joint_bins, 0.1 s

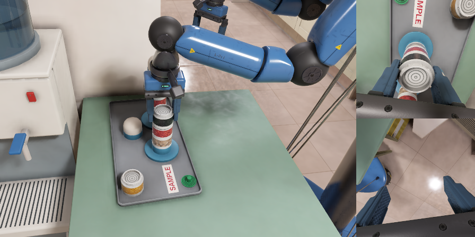R joints -13 16 93 2 -105 117, 535 -105 157, 7 5 -100, 97 -24 6, 94. L joints 19 17 88 0 -105 -79, 513 360 132, 1 -1 -100, 87 49 0, 54. Torso joints 780. Base. Camera 285 931 625, 24 -74 -63, -93 -35 6

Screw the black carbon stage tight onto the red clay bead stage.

128 128 128 128 128 128 255 128 128 128 128 128 83 120 128 128 128 128
